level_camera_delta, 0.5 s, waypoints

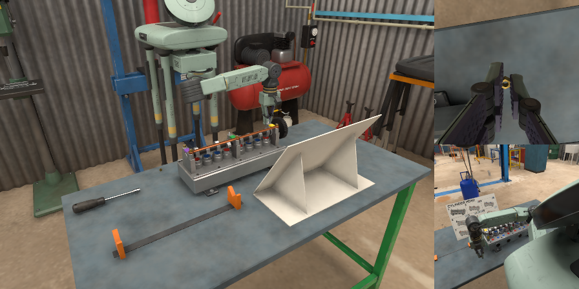R 226 556 1267, 0 100 0, 93 0 36, 6. Base. Camera 652, -1 47 88, 100 3 0

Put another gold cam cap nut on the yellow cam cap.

R495421471500429500498 B499501500
